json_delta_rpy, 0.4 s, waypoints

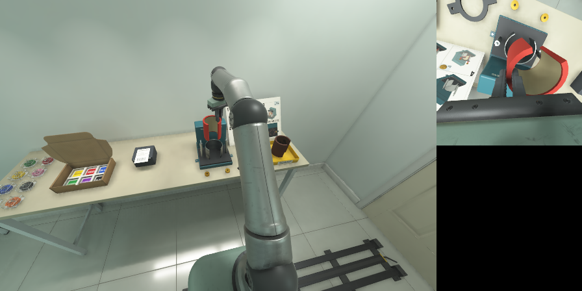R 691 -7 297, 1 0 -100, -40 92 0, 9. Base. Head -11 43. Camera 14 133 743, 72 -14 -68, -20 -98 0

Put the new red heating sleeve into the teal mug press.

{"arm": {"position": {"x": 2.2, "y": -6.1, "z": -79.2}, "rotation": {"roll": 0.1, "pitch": 0.0, "yaw": 0.9}, "grip": 0.00}, "base": {"forward": 0.0, "left": -0.1, "turn_left": 0.0}}
